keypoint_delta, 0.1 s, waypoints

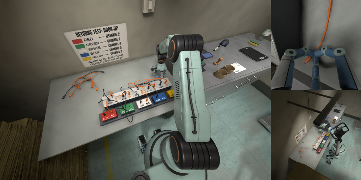R 230 642 532, 12 93 -35, 6 35 94, 0, tips 0 -11 134, 8 -1 131, -4 1 133. Base. Camera 1503, 0 85 53, 100 0 0

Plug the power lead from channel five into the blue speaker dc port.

R501496497502495487504503508t500517486i479494482m522488477 B501500500
